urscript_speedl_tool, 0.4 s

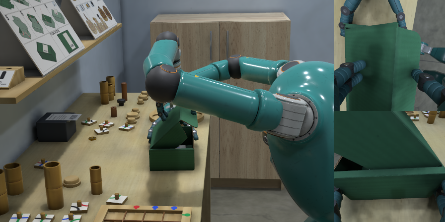R 3 603 1680, -1 50 -87, -100 0 2, 126, tips 0 -78 144, 12 78 144, -12 75 146. L 26 491 1602, 14 98 14, 99 -14 -2, 75, tips 0 44 146, 12 -45 147, -12 -51 147. Base. Camera 635, -1 29 96, 100 3 0

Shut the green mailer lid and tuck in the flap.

speedl(in_tool([0.000, 0.000, 0.000, 0.00, 0.00, 0.00]), a=5) # right
rq_move(7) # right
set_thumb([0.000, 0.000, 0.000]) # right
set_index([0.000, 0.000, 0.000]) # right
set_middle([0.000, 0.000, 0.000]) # right
speedl(in_tool([-0.003, -0.004, 0.033, 0.69, 0.00, 0.10]), a=5) # left
rq_move(127) # left
set_thumb([0.000, -0.015, 0.000]) # left
set_index([0.000, 0.013, 0.000]) # left
set_middle([0.000, 0.013, 0.000]) # left
set_base([0.000, 0.000, 0.000])
